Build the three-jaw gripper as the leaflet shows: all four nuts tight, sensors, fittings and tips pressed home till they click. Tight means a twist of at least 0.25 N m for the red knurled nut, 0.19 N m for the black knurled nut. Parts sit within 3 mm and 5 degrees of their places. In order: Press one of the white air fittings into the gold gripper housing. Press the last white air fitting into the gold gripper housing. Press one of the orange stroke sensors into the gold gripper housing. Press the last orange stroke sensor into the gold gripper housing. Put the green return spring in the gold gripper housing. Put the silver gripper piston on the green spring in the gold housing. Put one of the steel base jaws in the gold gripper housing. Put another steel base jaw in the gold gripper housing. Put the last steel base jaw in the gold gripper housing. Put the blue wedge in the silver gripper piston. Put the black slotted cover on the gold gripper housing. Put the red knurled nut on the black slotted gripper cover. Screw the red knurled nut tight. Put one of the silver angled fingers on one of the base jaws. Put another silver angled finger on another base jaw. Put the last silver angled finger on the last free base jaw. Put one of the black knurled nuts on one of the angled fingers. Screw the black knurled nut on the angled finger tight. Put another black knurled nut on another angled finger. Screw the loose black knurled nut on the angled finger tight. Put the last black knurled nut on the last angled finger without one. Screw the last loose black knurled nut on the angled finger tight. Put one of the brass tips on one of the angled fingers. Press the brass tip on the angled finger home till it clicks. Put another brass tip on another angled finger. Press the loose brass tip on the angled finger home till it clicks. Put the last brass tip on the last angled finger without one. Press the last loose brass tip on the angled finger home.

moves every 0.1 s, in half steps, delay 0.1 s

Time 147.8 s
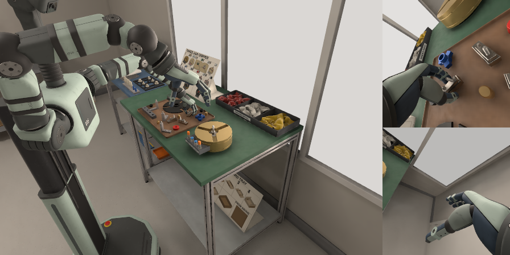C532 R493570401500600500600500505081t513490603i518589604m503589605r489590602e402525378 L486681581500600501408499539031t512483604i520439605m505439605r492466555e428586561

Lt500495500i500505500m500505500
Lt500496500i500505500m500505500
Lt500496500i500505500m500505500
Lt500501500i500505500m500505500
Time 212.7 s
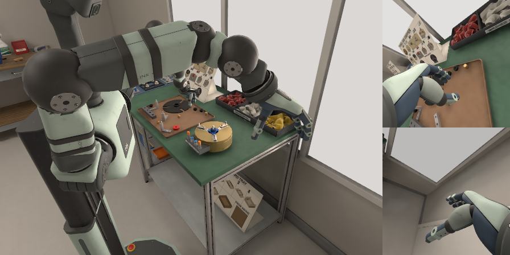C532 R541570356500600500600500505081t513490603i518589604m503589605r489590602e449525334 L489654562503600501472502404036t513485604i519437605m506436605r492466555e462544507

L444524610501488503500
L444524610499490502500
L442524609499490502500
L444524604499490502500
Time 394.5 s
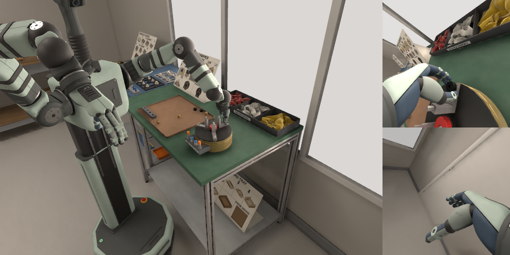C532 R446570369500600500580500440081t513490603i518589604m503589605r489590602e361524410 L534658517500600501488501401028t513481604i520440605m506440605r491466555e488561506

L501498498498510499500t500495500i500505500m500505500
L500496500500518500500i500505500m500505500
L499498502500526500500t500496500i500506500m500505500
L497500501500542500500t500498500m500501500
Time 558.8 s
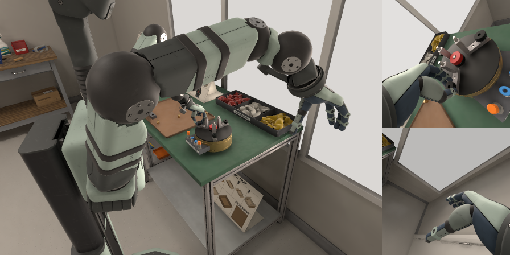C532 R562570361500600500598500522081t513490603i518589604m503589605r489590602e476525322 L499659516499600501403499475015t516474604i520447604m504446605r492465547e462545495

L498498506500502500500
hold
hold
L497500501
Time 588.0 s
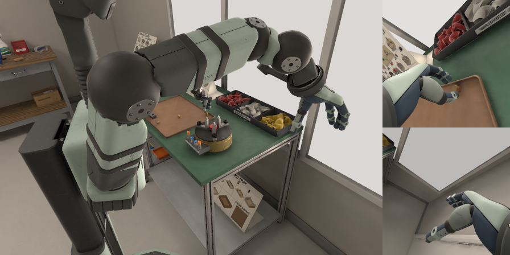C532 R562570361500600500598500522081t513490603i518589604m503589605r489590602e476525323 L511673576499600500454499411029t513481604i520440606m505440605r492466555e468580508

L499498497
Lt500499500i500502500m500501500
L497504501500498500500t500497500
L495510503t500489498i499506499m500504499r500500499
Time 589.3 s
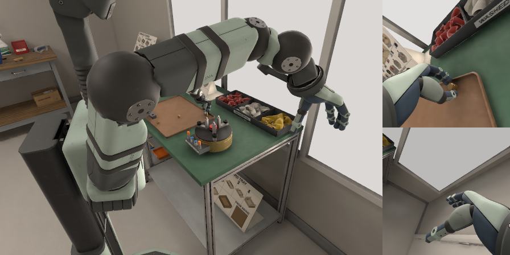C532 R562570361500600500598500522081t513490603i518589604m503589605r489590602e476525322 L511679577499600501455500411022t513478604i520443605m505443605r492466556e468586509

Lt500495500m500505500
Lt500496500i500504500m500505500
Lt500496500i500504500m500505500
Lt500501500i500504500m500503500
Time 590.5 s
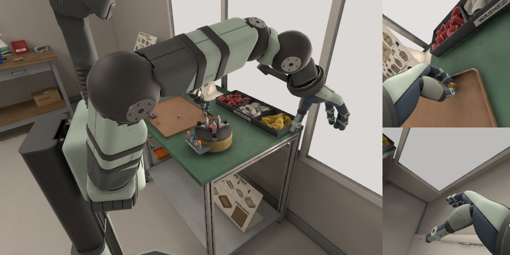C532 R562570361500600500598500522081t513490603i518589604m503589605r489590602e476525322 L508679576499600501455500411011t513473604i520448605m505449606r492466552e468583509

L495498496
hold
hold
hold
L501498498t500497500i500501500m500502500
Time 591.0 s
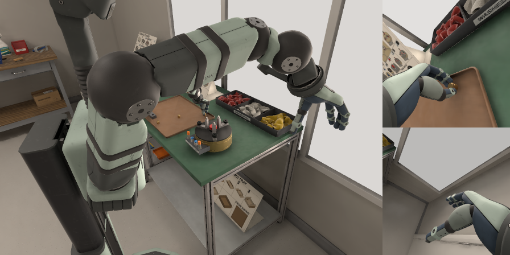C532 R562570361500600500598500522081t513490603i518589604m503589605r489590602e476525323 L508679576499600501455500411011t513473605i520449605m506449605r492465551e467583509

Lt500501500i500499500m500499500
hold
Li500499500
Lt500501500i500499500m500499500
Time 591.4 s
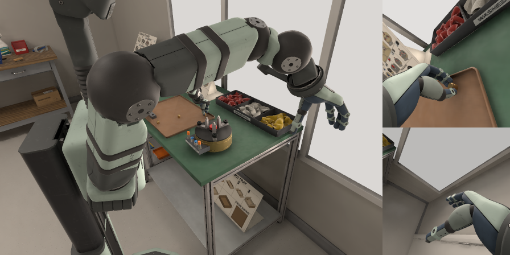C532 R562570361500600500598500522081t513490603i518589604m503589605r489590602e476525322 L508679576499600501455500411014t513474605i520448605m506448606r492465551e467583509

Lt500502500i500498500m500498500
Lt500506500i500494500m500493500
Lt500507499i500493500m500492499r500501502
Lt500505499r500501503
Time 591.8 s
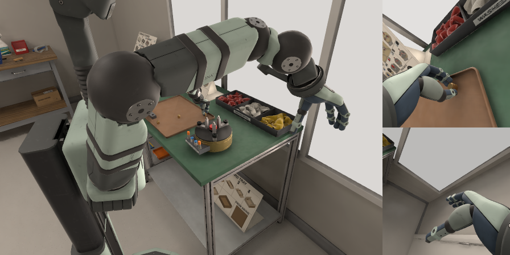C532 R562570361500600500598500522081t513490603i518589604m503589605r489590602e476525323 L508679576499600501455500411018t513476605i520446605m506446606r492465551e467583509

Li500498500m500498500r500501504
hold
L498498499t500498500m500499500
L498502499t500494500i500502500m500501500r500500499
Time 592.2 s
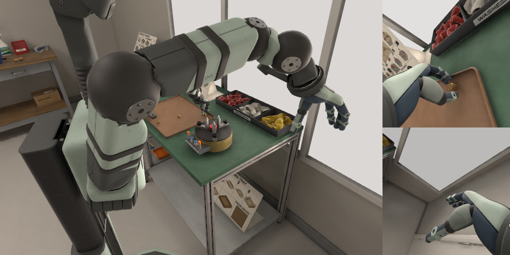C532 R562570361500600500598500522081t513490603i518589604m503589605r489590602e476525323 L508679576499600501455500411028t513481604i520441605m506440605r492466555e467583509

L498504499t500499500i500501500r500500501
L499504497t500499500r500499500
L499502497t500502500m500501500r500500501
hold
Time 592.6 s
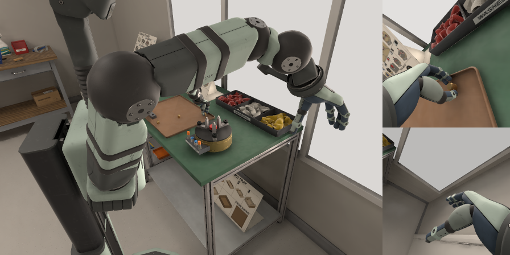C532 R562570361500600500598500522081t513490603i518589604m503589605r489590602e476525323 L508680576499600501455500411025t513479604i520442605m506441605r492466555e468585509

L499498497
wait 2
Lt500498500i500503500m500503500
Lt500496500i500504500m500505500
Li500504500
Lt500496500i500504500m500505500
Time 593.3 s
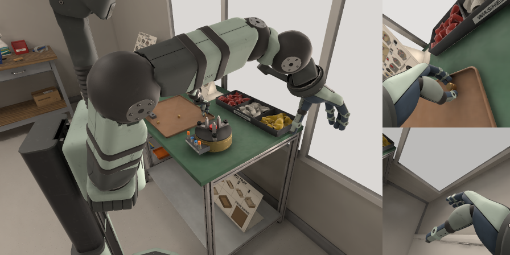C532 R562570361500600500598500522081t513490603i518589604m503589605r489590602e476525322 L508680576499600501455500411022t513478604i520444605m506444605r492466556e468585509

Lt500497500i500504500m500505500
Lt500497500i500504500m500505500
Lt500497500i500504500m500505500
Lt500501500i500505500m500501500
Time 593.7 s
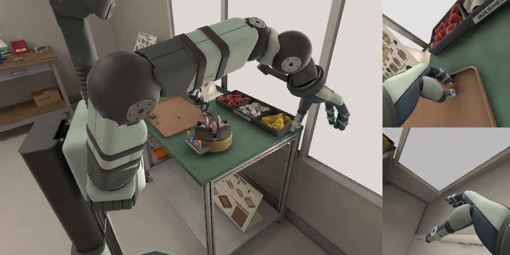C532 R562570361500600500598500522081t513490603i518589604m503589605r489590602e476525322 L508680576499600501455500411013t513475604i520448605m506449605r492466556e468585509

Lt500498499i500501499m500501499
Lt501492498i499502499m499503498r500500498
Lt501486496i499503498m499505497
Lt501490497m500504498r500500497
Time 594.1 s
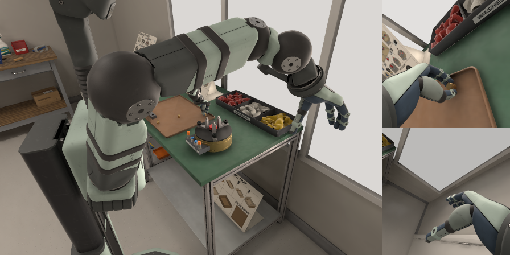C532 R562570361500600500598500522081t513490603i518589604m503589605r489590602e476525323 L508680576499600501455500411011t513474604i520450605m505451605r492466555e468585509

Lt500492498
L499496497i499505499r500500498
L499494497r500500498
L499490497r500500498
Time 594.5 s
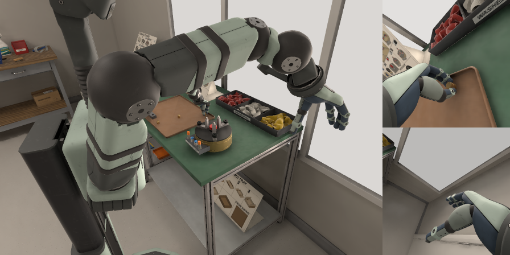C532 R562570361500600500598500522081t513490603i518589604m503589605r489590602e476525323 L508680576499600501455500411010t513473604i520450605m506451605r492466552e468585509

L499486497
L499480497t500491497r500500498
L497474497t500490497m499504499r500500498
L496466492
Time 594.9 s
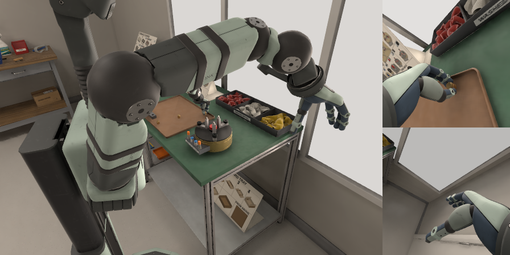C532 R562570361500600500598500522081t513490603i518589604m503589605r489590602e476525322 L508678576499600501455500411010t513473604i519450605m506451605r492466550e467583509

L498460487t501490497i500505498m499505498r500499498
L499452470i499506498
L498444449
L497436427498500499500
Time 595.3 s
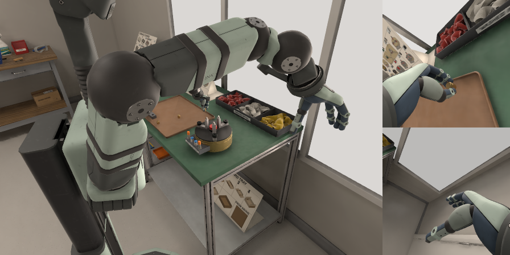C532 R562570361500600500598500522081t513490603i518589604m503589605r489590602e476525322 L508670573499600501455500411009t513473604i520450605m505451605r492466548e466574508

L496430410t501489497r500499499
L498426400500502500500t501488496i499507497m500506497
L497426396
L498428392t501488496r499499500
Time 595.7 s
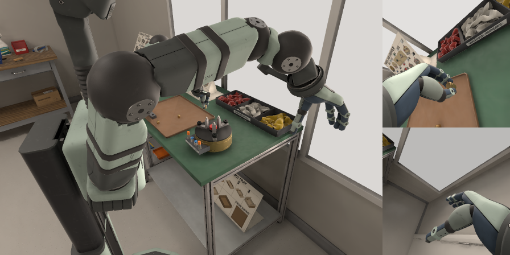C532 R562570361500600500598500522081t513490603i518589604m503589605r489590602e476525322 L508656555500600500454500411009t513472604i519450605m505451605r492465547e464554500

L499428390i499507498m500506498
L498436392499502502500
L498444392
L498462398
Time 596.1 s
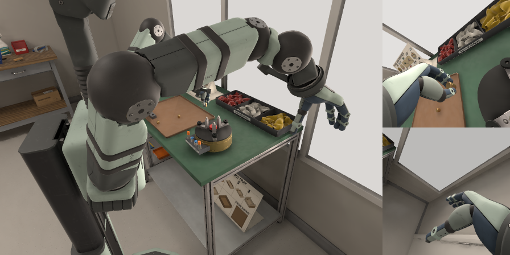C532 R562570361500600500598500522081t513490603i518589604m503589605r489590602e476525323 L509641532500600500454500411009t513472604i520450605m505452605r491464547e461537485

L499482409498502499500
L498504430t500490497i499506498m500505498
L499526458t500492498i499505498m500504498
L499534478
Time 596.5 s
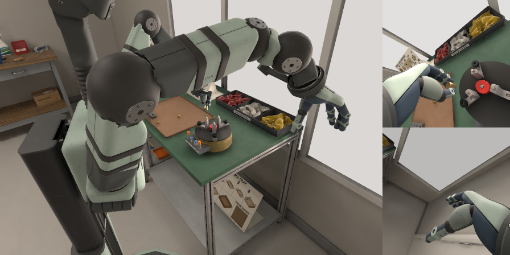C532 R562570360500600500598500522081t513490603i518589604m503589605r489590602e476525323 L509636513500600500453500412009t513472604i520450605m505452605r491464547e461530473

L498526493
L499514497
hold
hold
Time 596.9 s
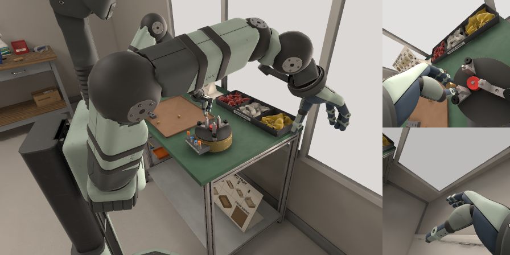C532 R562570361500600500598500522081t513490603i518589604m503589605r489590602e476525323 L509642510500600500453500412009t513473604i520450605m505452605r491464547e465533473

hold
hold
hold
L497500501
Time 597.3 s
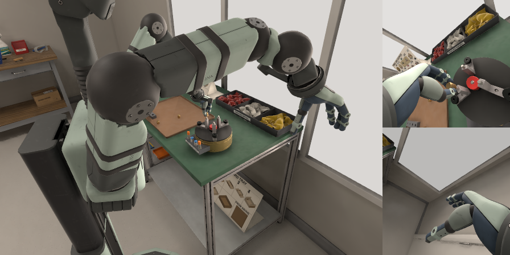C532 R562570360500600500598500522081t513490603i518589604m503589605r489590602e476525323 L509642510500600500453500412009t513473604i520450605m505452605r491464547e465533473

L497502503
hold
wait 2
L498500499
L498506499
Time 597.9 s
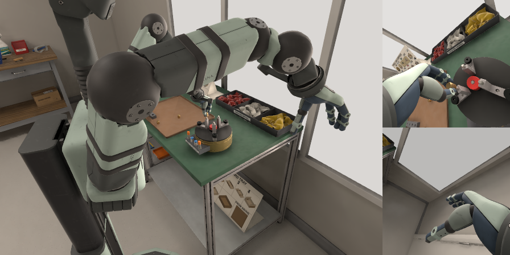C532 R562570361500600500598500522081t513490603i518589604m503589605r489590602e476525323 L509643510500600500453500412009t513473604i520450605m505452605r491464547e465533474

L496510499m500503499
L496510499
L498510499
L498510499
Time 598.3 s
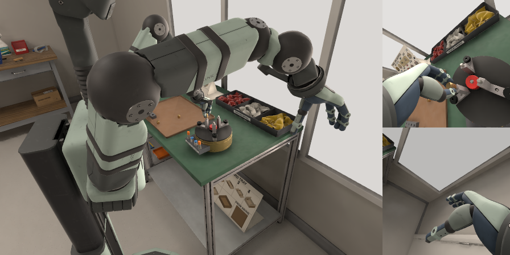C532 R562570361500600500598500522081t513490603i518589604m503589605r489590602e476525323 L509645510500600500453500412009t513473604i520450605m505452605r491464547e467535474

L497510497
L497510497t500490497i499506498m500504498
Lt500488496m500505498
Lt501487496i499507498
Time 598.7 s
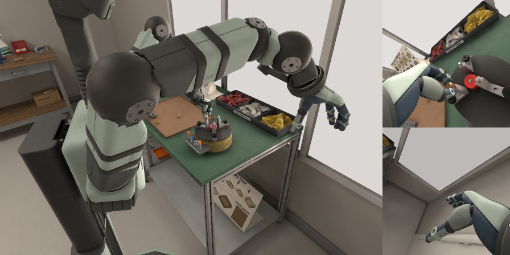C532 R562570360500600500598500522081t513490603i518589604m503589605r489590602e476525323 L509646510501600500453500412009t512473604i520450605m505452605r491464547e468536475

hold
Lm500506498
L498498499500500500500
hold
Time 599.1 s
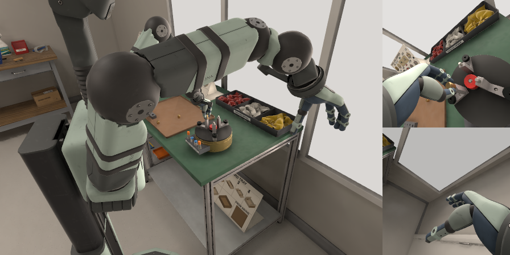C532 R562570360500600500598500522081t513490603i518589604m503589605r489590602e476525323 L509646510501600500453500412008t512472604i520451605m505451605r491464547e468536475

L498500499
hold
L498498499
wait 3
Lt501489497m500505498
L498502499t500495499i499503499m500502499
Lt500501500i500499500m500499500
L497504497499500502500
Lt500501500i500499500m500499500
L498502499i500499500m500499500
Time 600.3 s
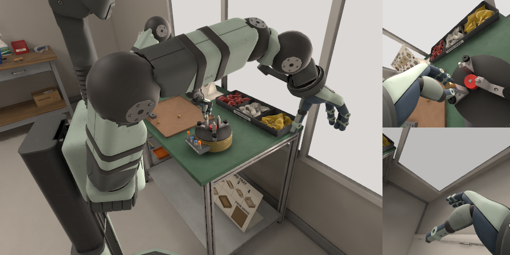C532 R562570360500600500598500522081t513490603i518589604m503589605r489590602e476525323 L509646510500600500453500412011t512474604i520449605m505450606r491464547e468536475

Lt500502500i500498500m500498500
Lt500506500i500493500m500492500r500501502
Li500494500m500491499r500501504
Lt501503500m500493500r500501504
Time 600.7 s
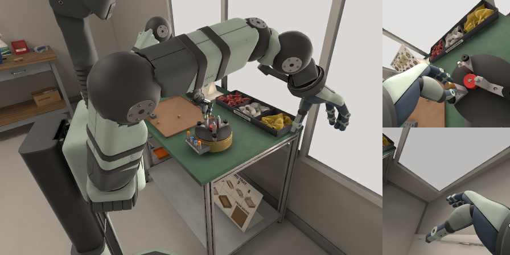C532 R562570361500600500598500522081t513490603i518589604m503589605r489590602e476525323 L509647510500600500453500412019t512477604i520445605m505446606r491464548e469536475

Lm500498500r501501505
Lr501501504
Lr500501504
L498496499m500501500
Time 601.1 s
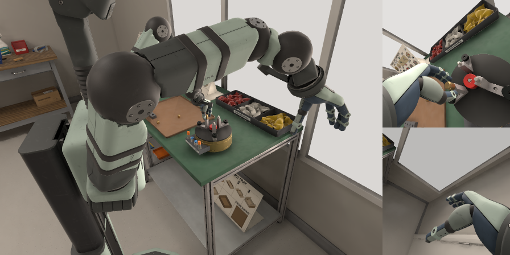C532 R562570361500600500598500522081t513490603i518589604m503589605r489590602e476525323 L509647510500600500453500412025t513479604i520442605m505441605r492466553e469536475

L498494499
L498486499
L498478499
L499478504
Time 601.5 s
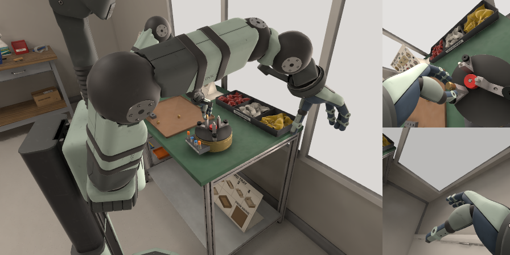C532 R562570361500600500598500522081t513490603i518589604m503589605r489590602e476525323 L509646510500600500453500412024t513479604i520442605m505442605r491466555e468535474

L502482507501500503500
L504488506
hold
hold
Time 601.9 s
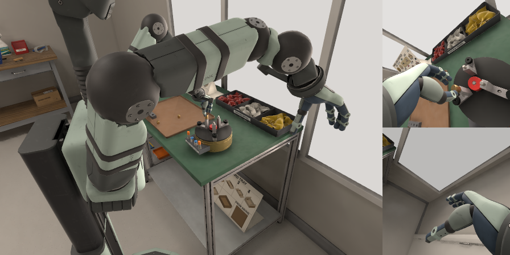C532 R562570361500600500598500522081t513490603i518589604m503589605r489590602e476525323 L509642511499600500453499412024t513479604i520442605m505442605r491466555e466533473

hold
hold
L499498504
L501498509
L503500509499500497500
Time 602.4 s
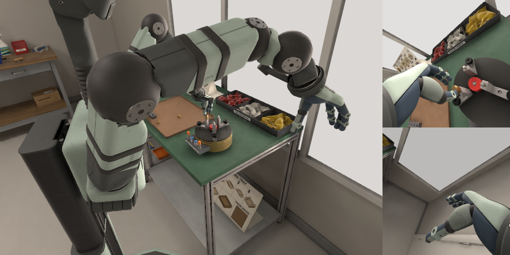C532 R562570360500600500598500522081t513490603i518589604m503589605r489590602e476525323 L510642511499600500453500412024t513479604i520442605m505442605r491466555e466533473

L503500509
L503498509
L500500506
L499506502
